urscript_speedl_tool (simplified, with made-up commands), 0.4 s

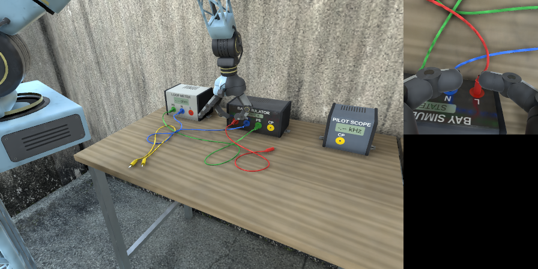R 98 407 909, 7 100 3, -88 5 48, 18, tips 0 -22 158, 30 125 157, 0 20 160, -30 124 157. Camera 489, -2 46 89, 100 5 0

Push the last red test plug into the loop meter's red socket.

speedl(in_tool([0.099, -0.217, 0.012, -0.09, 0.08, 0.84]), a=5)
rq_move(223)
set_thumb([0.000, 0.000, 0.000])
set_index([0.000, 0.000, 0.000])
set_middle([0.000, 0.000, 0.000])
set_ring([0.000, 0.000, 0.000])
